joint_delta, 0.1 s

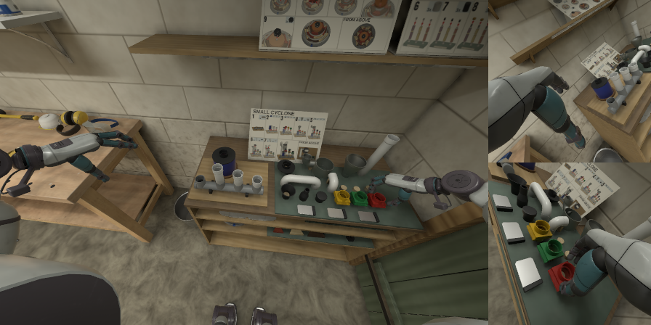R joints 24 78 -36 89 107 -40 -49, 561 -578 90, 0 0 -100, 79 61 0, 60, tips 21 17 154, 30 98 155, 6 98 154. L joints -13 41 46 126 87 -69 -29, 444 482 335, 36 -20 -91, -79 45 -41, 119, tips 21 14 152, 30 -130 154, 6 -130 154. Torso joints 557. Base. Camera 121 8 754, 65 7 -75, 11 -99 0

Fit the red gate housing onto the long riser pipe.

R498492499493496503495483t500510500i500490500m500491500 B500500500
